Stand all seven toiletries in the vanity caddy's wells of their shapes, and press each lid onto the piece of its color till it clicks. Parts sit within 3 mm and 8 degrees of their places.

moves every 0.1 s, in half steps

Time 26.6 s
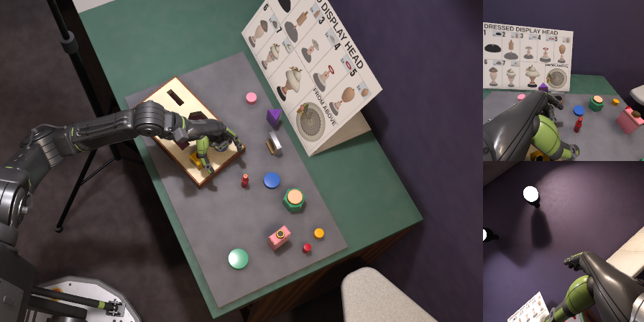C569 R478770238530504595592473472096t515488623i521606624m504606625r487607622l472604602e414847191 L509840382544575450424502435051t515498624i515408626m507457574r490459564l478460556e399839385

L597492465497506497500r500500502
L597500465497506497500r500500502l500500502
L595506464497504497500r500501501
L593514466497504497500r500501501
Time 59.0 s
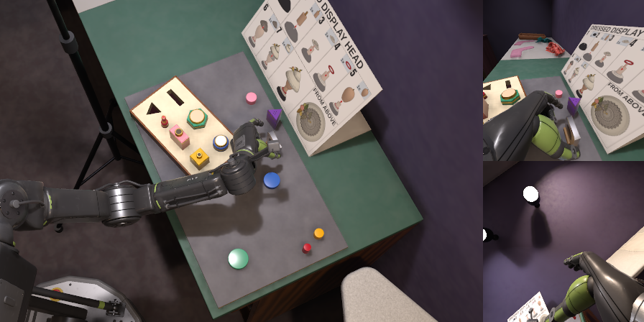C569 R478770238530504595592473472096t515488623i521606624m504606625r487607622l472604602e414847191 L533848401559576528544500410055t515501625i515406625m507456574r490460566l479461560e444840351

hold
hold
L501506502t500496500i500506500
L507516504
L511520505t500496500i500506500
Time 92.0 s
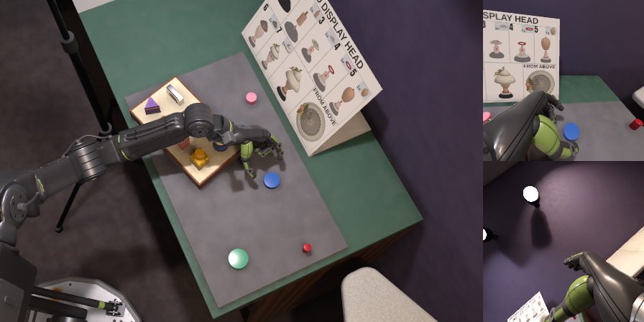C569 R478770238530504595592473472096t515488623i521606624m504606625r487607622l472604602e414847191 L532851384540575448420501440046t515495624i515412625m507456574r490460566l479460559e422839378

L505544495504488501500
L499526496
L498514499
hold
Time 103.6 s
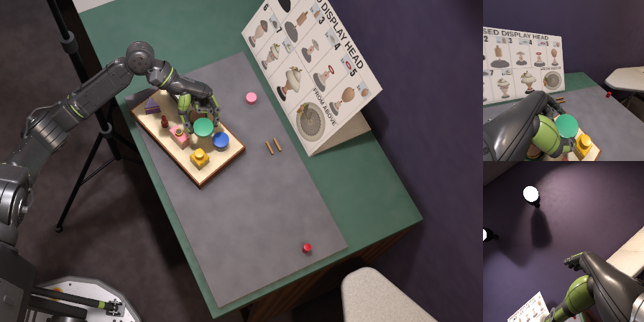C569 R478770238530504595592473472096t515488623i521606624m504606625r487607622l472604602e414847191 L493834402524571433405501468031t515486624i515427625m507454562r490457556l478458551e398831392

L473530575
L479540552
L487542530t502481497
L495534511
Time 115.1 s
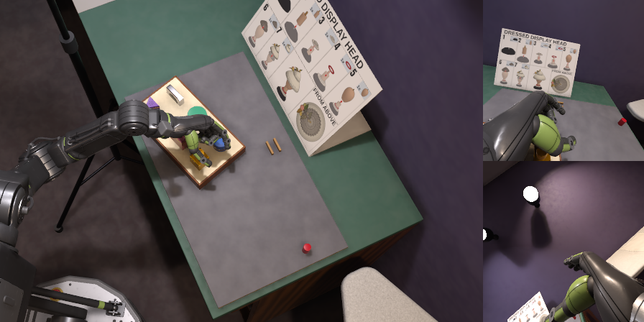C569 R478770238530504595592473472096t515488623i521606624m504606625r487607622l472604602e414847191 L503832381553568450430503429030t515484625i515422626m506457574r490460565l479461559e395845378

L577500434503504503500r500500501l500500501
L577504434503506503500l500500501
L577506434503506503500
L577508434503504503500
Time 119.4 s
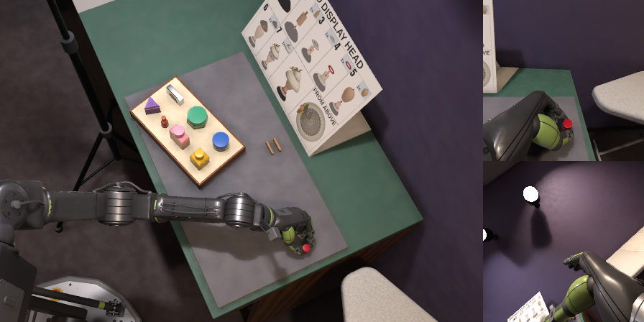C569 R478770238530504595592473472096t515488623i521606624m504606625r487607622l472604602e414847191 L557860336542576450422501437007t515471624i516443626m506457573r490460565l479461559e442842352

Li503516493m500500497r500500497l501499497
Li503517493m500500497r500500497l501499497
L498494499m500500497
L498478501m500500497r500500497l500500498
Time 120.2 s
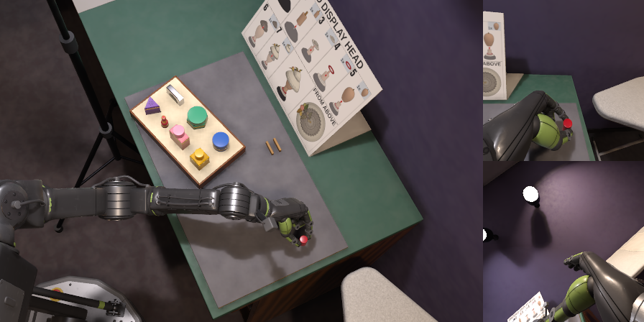C569 R478770238530504595592473472096t515488623i521606624m504606625r487607622l472604602e414847191 L552848339542576451423501437006t515470624i517442626m506456566r490459558l479460553e441841356

L437442555
L431452562t503481494m500499498r500499499l500499499
L428458563
L426464564
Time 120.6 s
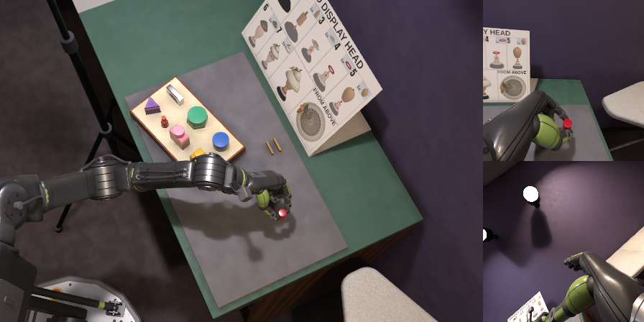C569 R478770238530504595592473472096t515488623i521606624m504606625r487607622l472604602e414847191 L538837352542576451422502437006t515470624i517442626m506455563r490458557l478459551e432841369

L426468564
L423472566t504482495r499499499
L423476566
L423480568
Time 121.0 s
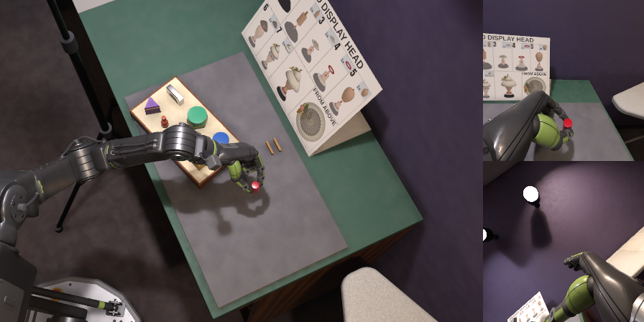C569 R478770238530504595592473472096t515488623i521606624m504606625r487607622l472604602e414847191 L521832367542576450422502437006t516470624i517442626m506455563r490457556l478459551e418840379

L423482568
L421484565
L421486565
L421490565
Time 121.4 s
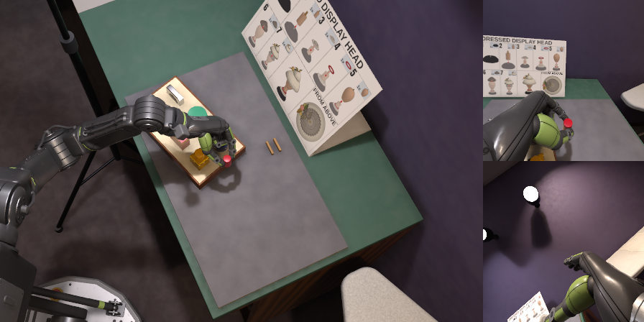C569 R478770238530504595592473472096t515488623i521606624m504606625r487607622l472604602e414847191 L505829381542576450422502437006t517470625i517442626m506455563r489457556l478459551e403839385

L421492565
L421494565
L421498565
L421504565
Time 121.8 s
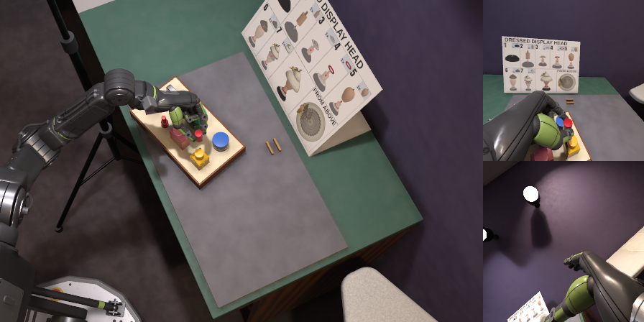C569 R478770238530504595592473472096t515488623i521606624m504606625r487607622l472604602e414847191 L487828396541576450422502438006t517470625i517442626m506455563r489457556l478459551e391839385

L422508563499502502500
L425514560
L432520556
L446528543
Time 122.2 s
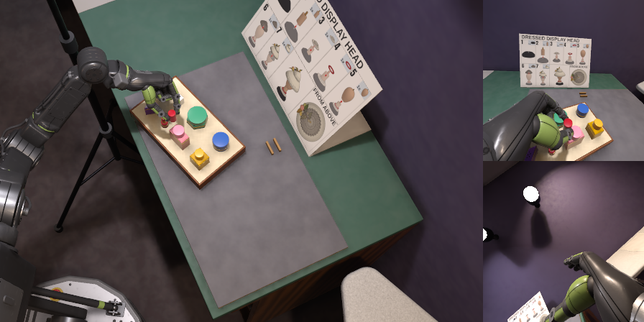C569 R478770238530504595592473472096t515488623i521606624m504606625r487607622l472604602e414847191 L471831410541576449421501438006t517470625i517442626m506455563r489457556l478459551e382840383

L465534528
L482530512
L495520503
L501510498
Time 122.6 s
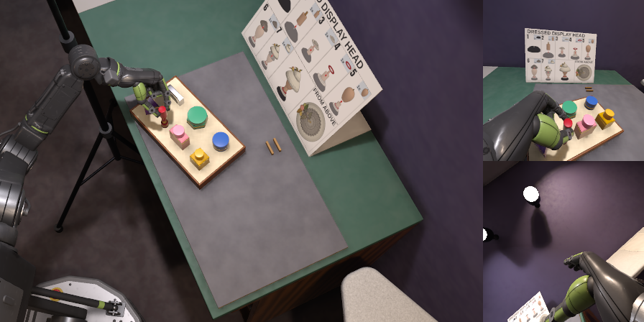C569 R478770238530504595592473472096t515488623i521606624m504606625r487607622l472604602e414847191 L467838414541576450421501438006t517470625i517442626m506455563r489457556l478459551e379841380

L501504498
L499500498502500501500
hold
hold
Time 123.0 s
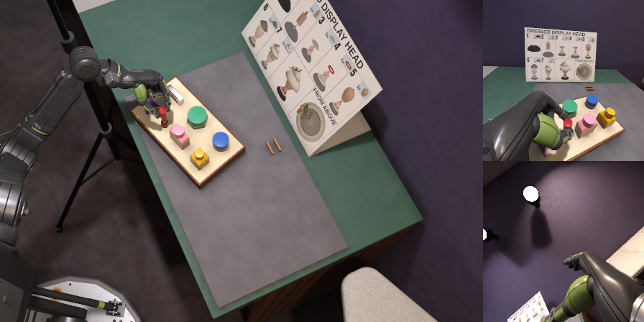C569 R478770238530504595592473472096t515488623i521606624m504606625r487607622l472604602e414847191 L466839414540577450421501438006t517470625i517442626m506455563r489457556l478459551e379842380

L501498498
hold
L498502499502500499500
L496506499504500499500
L496508499
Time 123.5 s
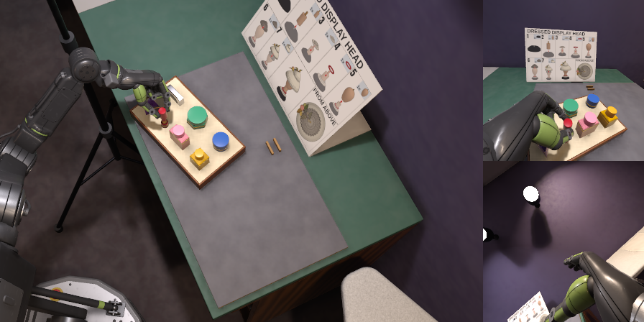C569 R478770238530504595592473472096t515488623i521606624m504606625r487607622l472604602e414847191 L466840414541577452421503438006t517470625i517442626m506455563r489457556l478459551e378842379

L499508498t503481494i501516494
L501514498
L501518498
L499518498
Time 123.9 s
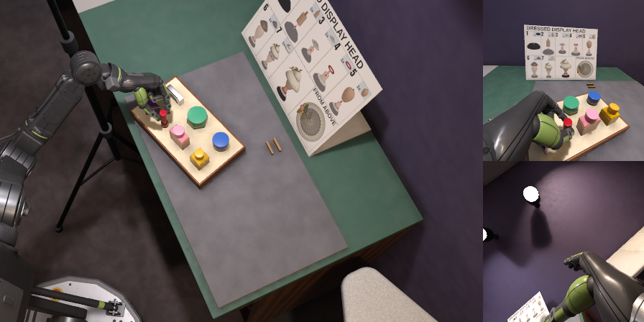C569 R478770238530504595592473472096t515488623i521606624m504606625r487607622l472604602e414847191 L466844414541577451421503438006t518469624i516442626m506455563r489457556l478459551e378843377

L499516498
L499514498
L499512498t500482494
L499506498
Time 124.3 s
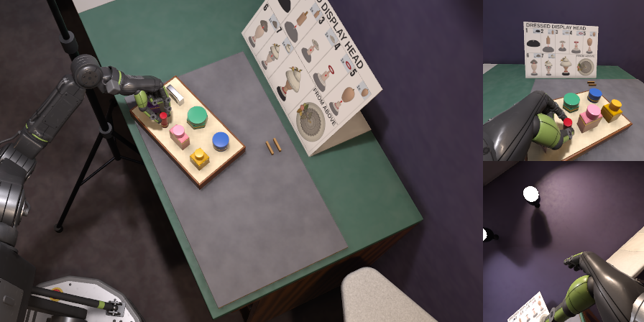C569 R478770238530504595592473472096t515488623i521606624m504606625r487607622l472604602e414847191 L466847414541577451421503438006t518469624i516442626m506455563r489457556l478459551e378844376

hold
hold
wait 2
L501500498
L501500496e507504496
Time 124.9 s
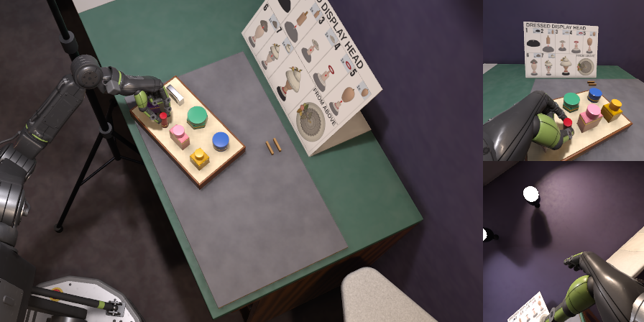C569 R478770238530504595592473472096t515488623i521606624m504606625r487607622l472604602e414847191 L466847414541577452421503438006t518469624i516442626m506455563r489457556l478459551e378844376

Lt499482494i503518493
hold
hold
L501498498t500491497i502509497
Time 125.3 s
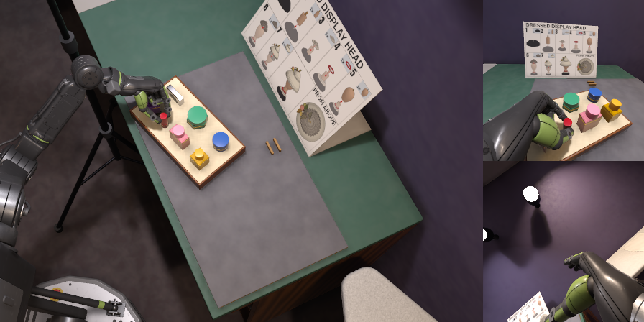C569 R478770238530504595592473472096t515488623i521606624m504606625r487607622l472604602e414847191 L466847414541577452421503438006t517469624i516442626m506455563r489457556l478459551e378845375

L501496498t501500500i500501500
Lt501502500i500498500
L501494498t501504500i499496500
L501482498503502503500t499509500i499487499m500500502r500501502l500501501
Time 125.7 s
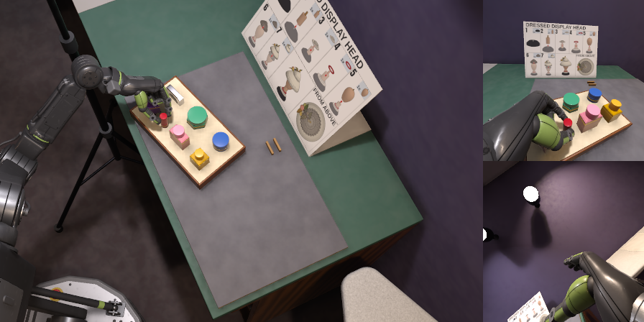C569 R478770238530504595592473472096t515488623i521606624m504606625r487607622l472604602e414847191 L466847414541577451421503438010t518472625i516439626m506455563r489457556l478459551e378845375

L501468498509506507500t498510500i499487499m500501505r501503503l501503503
L502458499515510513500t498504500i500491500m500501504r500502506l501502505
L503454497520514516500i500498500m500501507r500501504
L503456497520514516500t499498500m500500506r500500503
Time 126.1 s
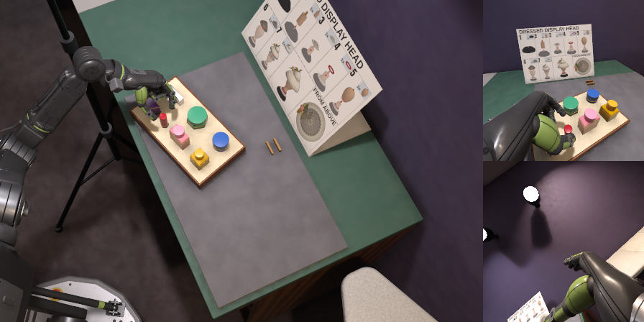C569 R478770238530504595592473472096t515488623i521606624m504606625r487607622l472604602e414847191 L466839414530585458417502444022t516479625i515427625m506457568r490460561l479461555e379839383

L503464497515512515500m500500506r500500502l500500502
L503478497510508509500m500500502r500500502
L501490496507504504500m500500502r500500502l500500502
L499498498503502503500r500500502
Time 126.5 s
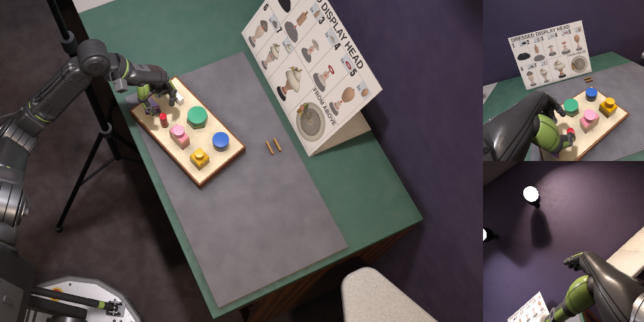C569 R478770238530504595592473472096t515488623i521606624m504606625r487607622l472604602e414847191 L467835414521591464414500450021t515478625i515428625m507457573r490460563l478461557e380834388

L499500498r500500502l501500502
Lr500500502
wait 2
Lt500501500i500499501
Lt499508501i501490502m499499511
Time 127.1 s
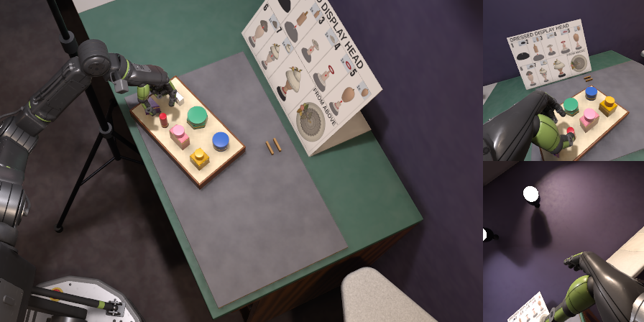C569 R478770238530504595592473472096t515488623i521606624m504606625r487607622l472604602e414847191 L466835414520591464413500450021t515478625i515428625m507457574r490460566l479461559e380834388

Lt499520501i503479501m498487533
Lt500529499i506473499m497459547
Lt501526497m500440538
Li506486497m502455517
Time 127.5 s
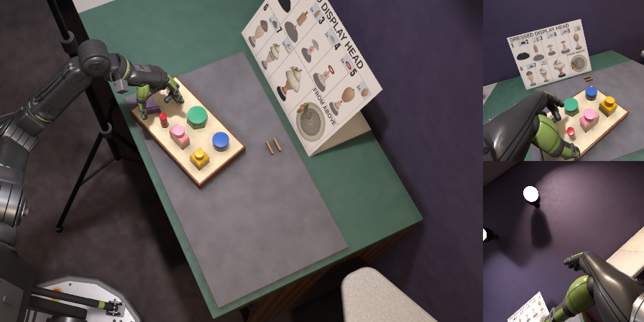C569 R478770238530504595592473472096t515488623i521606624m504606625r487607622l472604602e414847191 L466835414520591464413500450079t515505625i520400626m504421623r490460566l479461559e380834388

Lm502473502
Lm501490500
Lm500494500
hold
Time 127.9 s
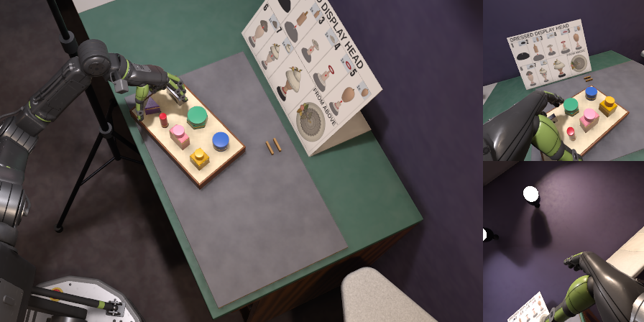C569 R478770238530504595592473472096t515488623i521606624m504606625r487607622l472604602e414847191 L466835414520591464413500450096t515512623i524394624m506394625r490460566l479461559e380834388

hold
L501496498502500501500t500489502i500509501m500505500
L501496498504500501500
L499496496506500502500t499490501i500508501m500505500
L499494496t499494500i500506500m500505500
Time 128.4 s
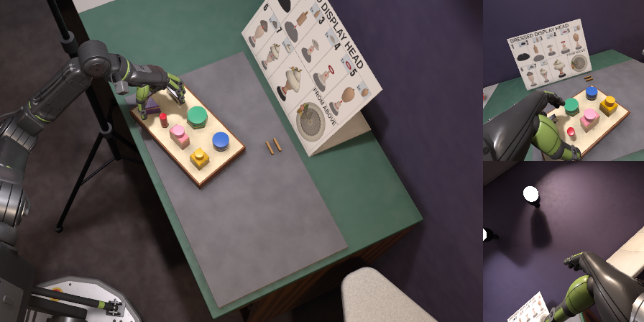C569 R478770238530504595592473472096t515488623i521606624m504606625r487607622l472604602e414847191 L467835414520592467413500450086t515502624i524403625m506398625r490460566l479461559e380833389

L499494498503500503500t500495500i500506500m500505500
L501496498505500504500t500494500i500505500m500505500
L501498496507502504500t500494500i500506500m500505500
L499498496507502504500t500494500i500506500m500505500
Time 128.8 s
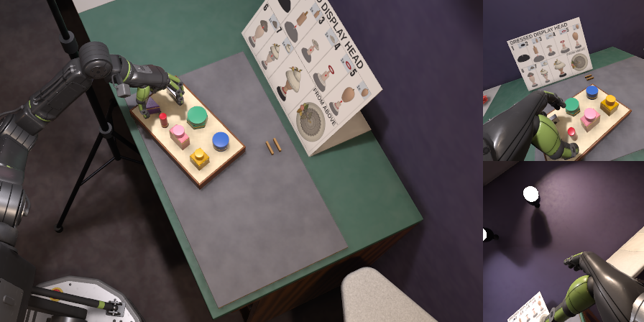C569 R478770238530504595592473472096t515488623i521606624m504606625r487607622l472604602e414847191 L467835414518593469413500450075t515496624i524409625m506404625r490460566l479461559e380832390

L499500496507500504500t500495500i500505500m500505500
L502502494507500504500t500495500i500505500m500505500
L502502494509500505500t500496500i500505500m500505500
L501500496510500503500t500496500i500505500m500505500
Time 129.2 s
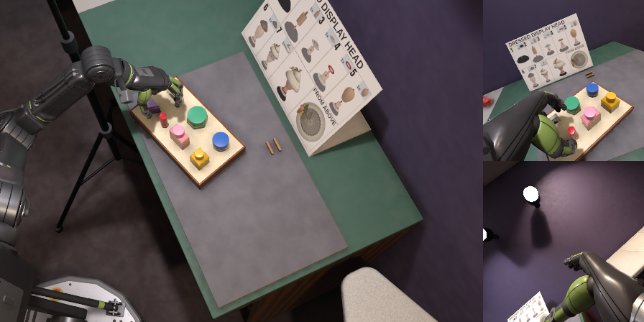C569 R478770238530504595592473472096t515488623i521606624m504606625r487607622l472604602e414847191 L467836413514596475413500450060t515489624i524417625m506411625r490460566l479461559e379832390

L499500496509502505500t500496500i500505500m500505500
L500502494509502505500t500496500i500505500m500505500
L502502494509500505500t500497500i500505500m500505500
L501502496509500505500t500497500i500505500m501505500
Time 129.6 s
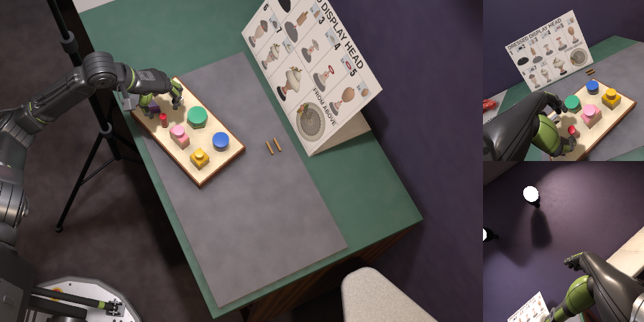C569 R478770238530504595592473472096t515488623i521606624m504606625r487607622l472604602e414847191 L467836413511598481413501451051t515485624i524422625m506416625r490460566l479461559e379831391

L501502496509502505500t500497500i500505500m501505500
L499502496509502505500t500496500i500505500m500505500
L499502496509500505500t500496500i500505500m500505500
L501502498509500505500t500496500i500505500m500505500
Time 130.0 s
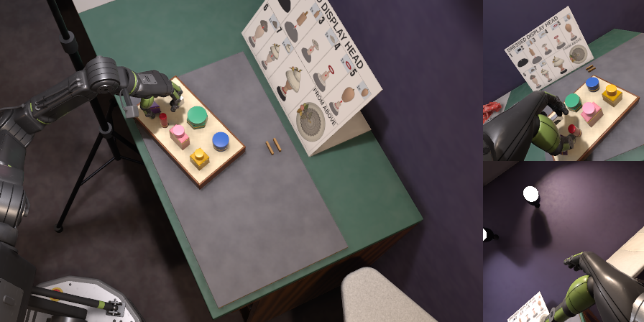C569 R478770238530504595592473472096t515488623i521606624m504606625r487607622l472604602e414847191 L467838413507599489412501452040t515481624i524429625m506423625r490460566l479461559e378830391

L501502498509500505500t500496500i500505500m500505500
L499502496507500504500t500496500i500505500m500505500
L499502496506500502500t500496500i500505500m500505500
L501500498506502502500t500496500i500505500m500505500
